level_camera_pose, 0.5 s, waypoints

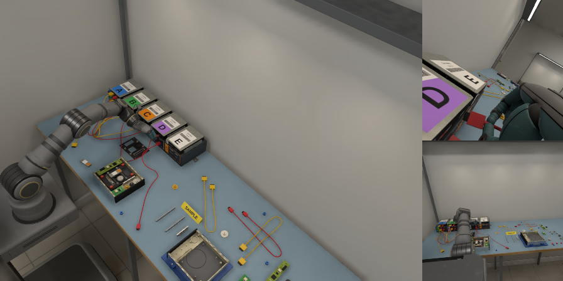R -147 1118 1067, 50 86 -7, 62 -41 -67, 0, tips 15 30 90, 16 40 91, 6 38 53. Base. Camera 1203, 7 72 70, 99 -10 0
R463780517550586493562459433000t500500500i500500500m500500500 B500500500

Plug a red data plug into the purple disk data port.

R464780517550587493562459433001t500504499i501495497m500499502
